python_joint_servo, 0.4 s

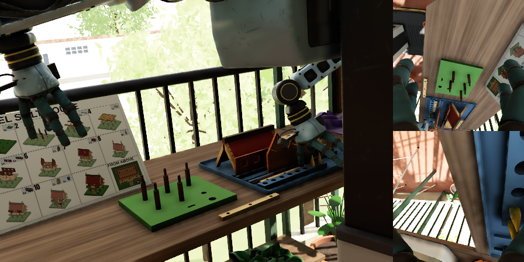R joints 21 72 -70 118 60 -83 73, 198 -335 44, -40 -18 -90, 86 -42 -30, 112, tips 19 -91 116, 19 93 114, -19 95 113, -19 -94 113. L joints 47 71 -47 115 88 -88 -137, 423 277 258, 2 -21 -98, 100 7 0, 112, tips 19 66 131, 19 -66 131, -19 -66 131, -19 66 131. Torso joints 799. Base. Camera -298 556 398, 73 -65 -23, -68 -73 -11
right.servo_j([0.372, 1.261, -1.230, 2.064, 1.045, -1.457, 1.273])
right.gripper.move(0.112)
right.move_thumb(0.019, -0.091, 0.116)
right.move_index(0.019, 0.093, 0.114)
right.move_middle(-0.019, 0.095, 0.113)
right.move_ring(-0.019, -0.094, 0.113)
left.servo_j([0.814, 1.241, -0.826, 2.005, 1.529, -1.531, -2.397])
left.gripper.move(0.112)
left.move_thumb(0.019, 0.066, 0.131)
left.move_index(0.019, -0.066, 0.131)
left.move_middle(-0.019, -0.066, 0.131)
left.move_ring(-0.019, 0.066, 0.131)
torso.move(0.799)
base.move(0.000, 0.000, 0.000)

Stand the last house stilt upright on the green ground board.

right.servo_j([0.348, 1.354, -1.225, 2.038, 1.084, -1.379, 1.178])
right.move_thumb(0.019, -0.094, 0.112)
right.move_index(0.019, 0.094, 0.112)
right.move_ring(-0.019, -0.095, 0.113)
left.servo_j([0.815, 1.239, -0.826, 2.005, 1.528, -1.533, -2.395])
left.gripper.move(0.111)
